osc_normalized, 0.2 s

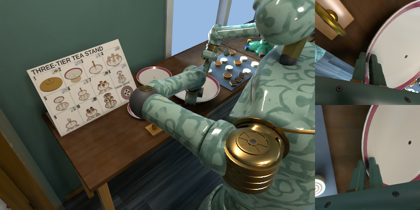R 426 -422 69, 0 42 -91, 3 91 42, 8. L 388 -188 67, 15 -39 -91, 31 -86 42, 8. Base. Camera 87 555 752, 41 -62 -67, -84 -55 0

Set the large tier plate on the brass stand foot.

[0.002, -0.002, -0.015, 0.000, 0.000, 0.000, 0.99, -0.001, -0.002, -0.014, 0.000, 0.000, 0.000, 1.00, 0.000, 0.000, 0.000]
